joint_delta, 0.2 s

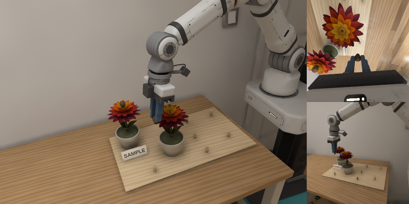R joints -15 37 75 0 58 1, 701 177 1034, 17 4 -98, -24 97 0, 19. Torso joints 489. Camera 833 745 1449, -19 -83 -53, -96 27 -8

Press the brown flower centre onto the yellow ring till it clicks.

R509489510522503381482
